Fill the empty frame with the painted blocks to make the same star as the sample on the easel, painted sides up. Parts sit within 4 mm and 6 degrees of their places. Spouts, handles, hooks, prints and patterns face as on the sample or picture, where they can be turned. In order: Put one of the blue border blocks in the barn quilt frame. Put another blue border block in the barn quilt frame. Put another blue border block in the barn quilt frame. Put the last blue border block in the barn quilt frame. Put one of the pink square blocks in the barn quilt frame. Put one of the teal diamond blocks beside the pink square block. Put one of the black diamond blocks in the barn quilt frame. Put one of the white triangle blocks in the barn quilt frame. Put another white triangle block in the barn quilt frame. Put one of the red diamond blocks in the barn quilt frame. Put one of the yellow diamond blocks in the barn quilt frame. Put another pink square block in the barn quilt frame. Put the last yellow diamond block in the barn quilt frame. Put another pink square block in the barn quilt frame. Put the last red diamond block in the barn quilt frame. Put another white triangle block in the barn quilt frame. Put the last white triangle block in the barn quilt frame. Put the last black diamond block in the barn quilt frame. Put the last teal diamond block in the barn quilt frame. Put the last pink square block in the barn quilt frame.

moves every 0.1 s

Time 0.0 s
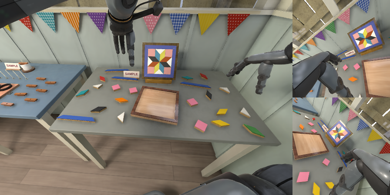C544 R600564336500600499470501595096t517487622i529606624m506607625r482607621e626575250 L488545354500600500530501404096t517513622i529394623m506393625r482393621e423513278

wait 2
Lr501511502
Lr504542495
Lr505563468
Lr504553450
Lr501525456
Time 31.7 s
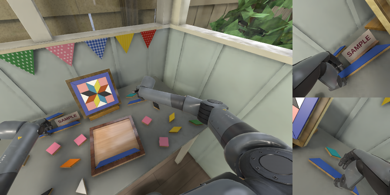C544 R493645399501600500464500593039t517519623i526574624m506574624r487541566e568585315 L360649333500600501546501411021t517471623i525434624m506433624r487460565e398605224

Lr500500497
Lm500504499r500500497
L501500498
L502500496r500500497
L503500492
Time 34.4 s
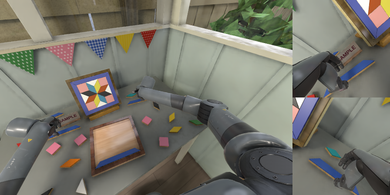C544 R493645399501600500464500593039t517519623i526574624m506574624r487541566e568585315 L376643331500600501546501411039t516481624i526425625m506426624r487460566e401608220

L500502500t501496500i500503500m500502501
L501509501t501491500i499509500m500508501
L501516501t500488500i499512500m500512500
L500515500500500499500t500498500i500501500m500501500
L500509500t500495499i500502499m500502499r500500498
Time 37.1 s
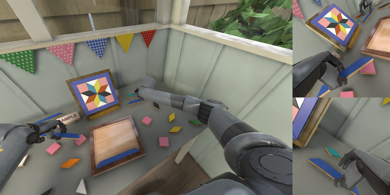C544 R493645399501600500464501593039t517519623i526574624m506574624r487541566e568585315 L391636320501600501490501400020t517472624i525435625m506435625r487459561e395601208

L516500488500519500500
L516500489500518499500
L516499490500518499500
L516499492500519499500
L516500494499519500500
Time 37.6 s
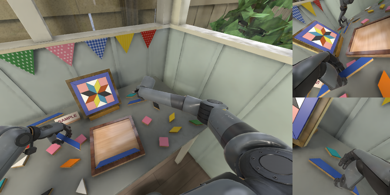C544 R493645399501600500464501593039t517519623i526574624m506574624r487541566e568585315 L400636315501600501456501410020t517472624i525435625m506435625r487459561e392597205

L516500496499518500500
L516499497500518499500
L516499497500519499500
L515500497500519500500
L515500497500518500500
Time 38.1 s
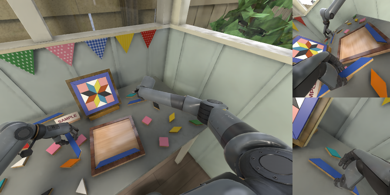C544 R493645399501600500464501593039t517519623i526574624m506574624r487541566e568585315 L409636313500600500428500430020t517472624i525435625m506435625r487459561e390595209

L516500497500518500500
L516499497500518500500
L516499498500518499500t499495499
L516500500499519499500
L515499502500519500500
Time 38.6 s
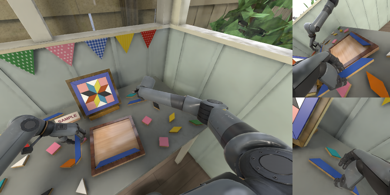C544 R493645399501600500464500593039t517519623i526574624m506574624r487541566e568585315 L417636312501600500409500459020t516472624i525435625m506435625r487459561e389595216

L515499503500518500500
L515500504500518500500
L515499506500519500500
L514499506500518500500
L515500507500518500500t502495499
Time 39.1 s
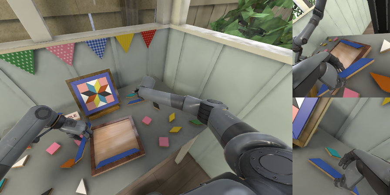C544 R493645399501600500464501593039t517519623i526574624m506574624r487541566e568585315 L425636315500600500400500493020t516472624i525435625m506435625r487459561e390595228

L515500507500518500500
L515499507500518500500
L514499507500518500500
L515500507500519500500
L515500508500519500500
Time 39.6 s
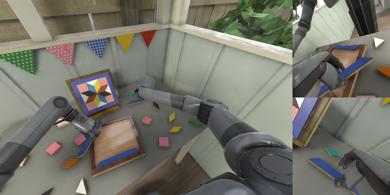C544 R493645399501600500464500593039t517519623i526574624m506574624r487541566e568585315 L432637318500600500403500524021t517472624i525435625m506435625r487459561e394594241

L514499510500518500500
L514499512500518500500
L514499514500518500500e511489530
L514499515500518500500e509483531
L514499516500518500500e510481531
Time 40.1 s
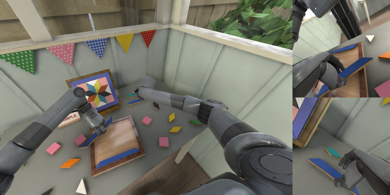C544 R493645399501600500464500593039t517519623i526574624m506574624r487541566e568585315 L441636326500600500419500559021t517472624i525435625m506435625r487459561e400589257

L514500516500518500500e514482531
L513499516501519500500e516481530
L513499516501519499500e518480529
L514499517500518500500e522481528
L514500517500518500500e525482527
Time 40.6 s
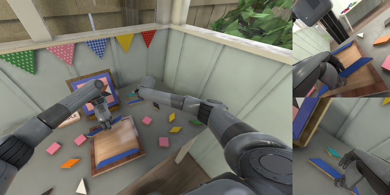C544 R493645399501600500464501593039t517519623i526574624m506574624r487541566e568585315 L448637335500600500444500583021t517472624i525435625m506435625r487459561e410579273

L512501515501517500500e524483524
L510502513501515500500e523485520
L508504509500511500500e520491514
L505505506500507500500
L502504503
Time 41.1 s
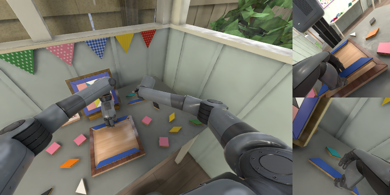C544 R493645399501600500464501593039t517519623i526574624m506574624r487541566e568585315 L452638340500600500463500593021t517472624i525435625m506435625r487459561e421573283

hold
hold
R500500499
hold
hold
L500506500500500502500
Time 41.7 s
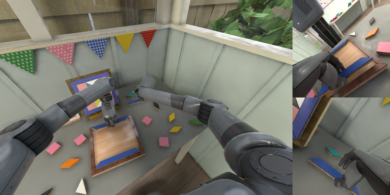C544 R493645399501600500464501593039t517519623i526574624m506574624r487541566e568585315 L452639340500600500463500593021t517472624i525435625m506435625r487459561e422573283

L500511500500500503500
L501512500
L501510501500501501500
L499506503
L498501504500500500500
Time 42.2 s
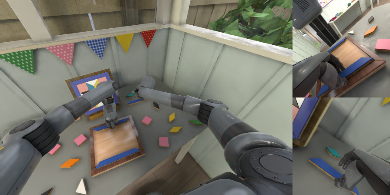C544 R493645399501600500464501593039t517519623i526574624m506574624r487541566e568585315 L452644341497600500464499593021t517472624i525435625m506435625r487459561e426575284

hold
hold
L500500500
L500500500
hold
R500501500t500503500i500498500m500497500 Lt500496499m500501500
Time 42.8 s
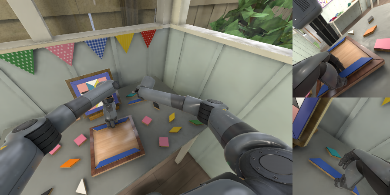C544 R493645399501600500464501593039t517519623i526574624m506574624r487541566e568585315 L452644342497600500463499593020t517472624i525435625m506435625r487459561e427575284

R500509500t500508500i499492500m500492500 L500500500t500499500i500501500
R500516499t500512500i499489500m500488500 L500501500t500501500i500499500m500499500
R500516499t500511500i499489500m500490500 Lt500501500i500499500m500499500
R500510500t500503500i500499500m500499500r500500499 Lt500502500i500498500m500498500
Rt500502499i500501499m500500499r500500497 L500499500t500503500i500497500m500497500
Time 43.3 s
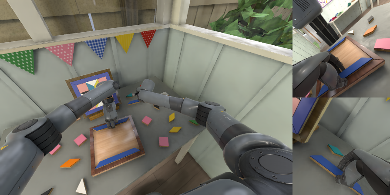C544 R493650399501600500464500593021t517528624i525565625m506565625r487541566e566587315 L452644342497600500463499593024t517474624i525433625m506433625r487459561e427575285

Ri500502500 L500494500t500506500i501493500m500494500r500500501
Rt501505499i500498500m500497499r500500497 L498481501500499500500t500507500i501492500m500493500r500501503e489489499
Ri500497500r500500497 L495469500500496500500r500501504e482480500
L488466498500490500500r500501504e474480495
R500499500 L482472495500485500500r500500503e470487490
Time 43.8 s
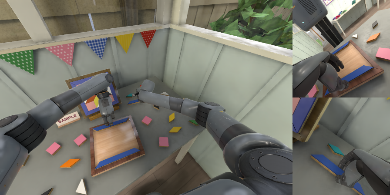C544 R493651399501600500464500593021t517528623i525566625m506565624r487541561e566587314 L448632341497600500454498589039t517481624i526425625m506426625r487460565e419568283

R500490499r500501499 L479483495500483499500
R499479497500498500500 L478494496499482499500
R499469490500493500500 L478499495499481500500
R498464482500488500500 L478500495500481500500
R497473476500485500500 L478499494500482500500
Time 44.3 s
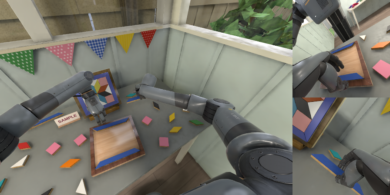C544 R493638394501600500453500588021t517528623i525566625m506565624r487542561e573584314 L437629338498600498427499568039t516481624i526425625m506426625r487460566e405568275

R497487472500483500500e522490497 L478500494500482500500
R496497471499482501500 L478501495500482500500
R497500472499482500500 L478500496500482500500
R497500472500482500500 L478500496500481500500
R497499471500482500500 L478500496500481500500
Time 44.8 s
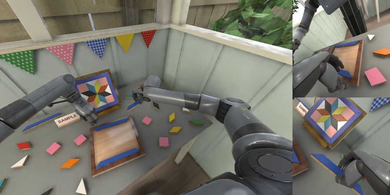C544 R491637378500600501427500568021t517528623i525566625m506565624r487542561e583580312 L425629336498600498408499539039t517481624i526425625m506426625r487460566e395568265

R496500471499482500500 L478500497501482499500
R496500471499482500500 L478500498501482499500
R496500472500482500500 L478500499500482500500
R496500472500482500500 L478500499500482500500
R497499472499482500500 L478500499500481500500
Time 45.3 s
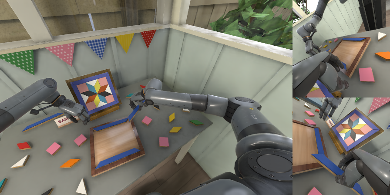C544 R489637363501600500408500540021t517528623i525566625m506565624r487542561e589578310 L413629335500600498400500506039t517481624i526425625m506426625r487460566e388568256

R497499471499482501500 L478500499500481500500
R496499472500482500500 L479500499500482500500
R496500472500482500500 L479499500500482500500
R497500472499482500500 L478500500500482500500
R497500472499482500500e501494502 L478500499501482501500
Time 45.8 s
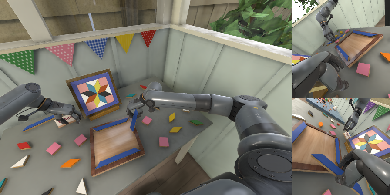C544 R487637347500600500400500507021t517528623i525566625m506565624r487542561e591575310 L401629335501600498404500472039t517481624i526425625m506426625r487460566e384567247

R496500471499482500500e501494502 L479500500501482501500
R496500471500482500500 L479499501500481500500
R497500471500482500500 L479500501500481500500e494492489
R497500473500483499500 L479500502500482500500
R497502475499484499500 L479499503501482500500
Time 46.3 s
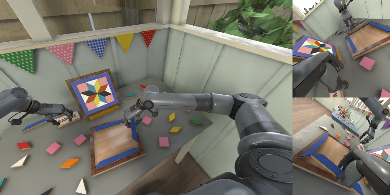C544 R485636332500600500403500474021t517528623i525566625m506565624r487542561e591573311 L390628336502600498420500440039t517481624i526425625m506426625r487460566e380563240

R497505478499486500500 L479500503501482500500
R498508484499490500500 L478500504500482501500
R499508490500494500500 L479500504500481501500
R499506496 L479500504501481500500
R500502499500499500500 L480500504501482500500
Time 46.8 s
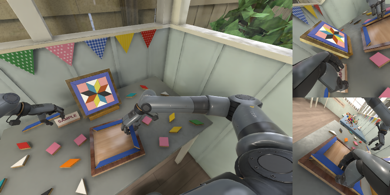C544 R484640326500600500408500462021t517528623i525566625m506565624r487542561e589576311 L378629339502600499445501416039t517481624i526425625m506426625r487460566e379561235

R500500500 L479500504500482501500
L479500504500482501500
L479500505500482500500
L479500505500482500500
L479499506501482501500
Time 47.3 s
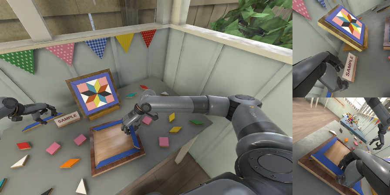C544 R485640326500600500408500461021t517528623i525566625m506565624r487542561e589576311 L368629341502600499473500404039t517481624i526425625m506426625r487460566e378560234

L480500506501481501500e499494502
L480500507500481501500
L479499508500481501500
L480500509500482500500
L480500509500482501500
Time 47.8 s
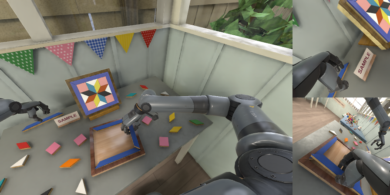C544 R485639326500600500408500461021t517528623i525566625m506565624r487542561e589575311 L357628345502600500507500400039t517481624i526425625m506426625r487460566e379559237

L480500509501482501500
L480500508501482501500
L480500508500481500500
L480500509500481500500
L480504509500481501500
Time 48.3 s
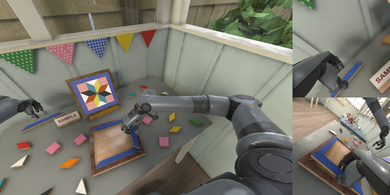C544 R485640326500600500408500461021t517528623i525566625m506565624r487542561e589575311 L345629351501600501544500410039t517481624i526425625m506426625r487460566e381562243

L481510509500482501500
L484523507500485501500
L488533505500489501500
L493531502500494501500
L497522500
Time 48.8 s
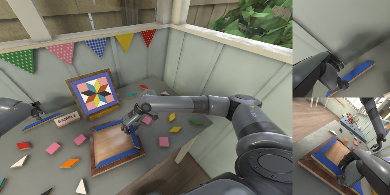C544 R485640326500600500408500461021t517528623i525566625m506565624r487542561e589575311 L338640353500600501562500421039t517481624i526425625m506425625r487460566e387570252

L500511500
hold
hold
hold
R501505500501498500500
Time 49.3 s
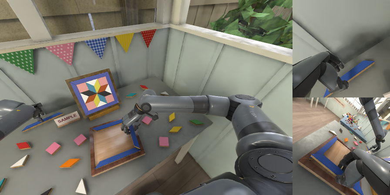C544 R485640326500600500408500461021t517528623i525566625m506565624r487542561e589575311 L338643354500600501562501421039t517481624i526425625m506425625r487460566e388571254

R501509499503497499500
R499507498
R496504497501499500500
R497505499
R500508500
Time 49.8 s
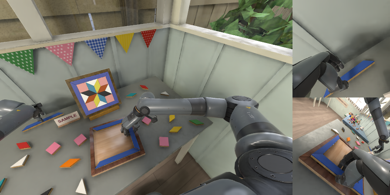C544 R484644326501600502409502458021t517528623i525565625m506565624r487542561e587577312 L338643354500600501562501421039t517481624i526425625m506425625r487460566e388571254

R502506501
R503502501
hold
hold
hold
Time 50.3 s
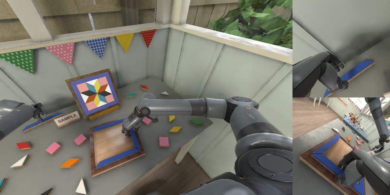C544 R485645326501600502409502458021t517528623i525566625m506565624r487542561e588578311 L338643354500600501562501421039t517481624i526425625m506425625r487460566e388571254

R501501500t500502500i500499500m500499500 L500509500t500494500i499507500m500506500
Rt500501500i500500501m500499500 L500517500t500488500i499513500m500512500
Rt500499500i500501500m500501500 L500517500t500487500i499513500m500512500
Rt500498500i500501500m500502500 L500510500t501496499i500503499m500503499
R500498500t500497500i500502500m500502500 Lt501496499i500502499m500501499r500500497
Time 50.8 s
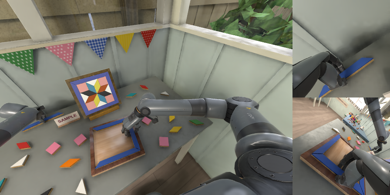C544 R485645326501600502409502458024t517527624i525568625m506567625r487542561e588578311 L338649354500600501562501421021t517473624i525435625m506435625r487460566e390574256

R500494500500501500500t500497500i500503500m500503500
R501483503500503500500t500492500i501508500m500508500r500499502 Lt500494499i500504499m500503499r500500497
R504473506500506500500t500487500i501513500m500513500r500499504e509484500 Lr500500497
R509476510500512500500t500483500i502516500m500517500r500499505
R512486514499517500500t500486500i501513500m500514500 Lr500499498
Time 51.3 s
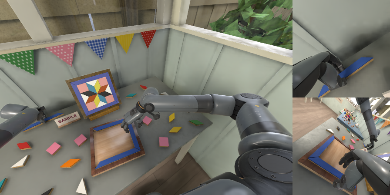C544 R487636329501600502404502471055t517512624i527583625m506583625r487540565e592573311 L338650354500600501562501421020t516472624i525436625m506435624r487460561e391575256

R513495516499518500500r500500502
R513499517499519500500r500500501 L500500500
R513502516500519500500 L500490500
R513502517500519501500 L500477499
R513502515500518501500 L504461498500503500500e483476483
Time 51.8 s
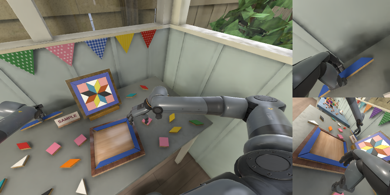C544 R495636338501600501400501506066t517506624i527588625m506588625r487540566e599571306 L338643353500600501561501421020t516472624i525436625m506435624r487459561e389573254

R514502515500518500500 L511452495500506499500
R513501515500518500500 L522458490500511499500
R513502516500519500500 L531472487500516500500
R513503516500519500500 L535486485500519500500
R513505516500518501500 L535495485500519499500
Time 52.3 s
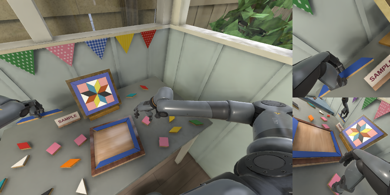C544 R501637347501600500408501540066t517506624i527588625m506588625r487540566e603573301 L352628347500600501539501408020t516472624i525436625m506435624r487459561e380561239

R512511514500517501500 L536499484499520499500
R511517512500514500500 L536500484499520499500
R507518508500509500500 L537500484500519499500
R502515503500504500500 L536500485500519499500
R501509501 L535500485500519500500
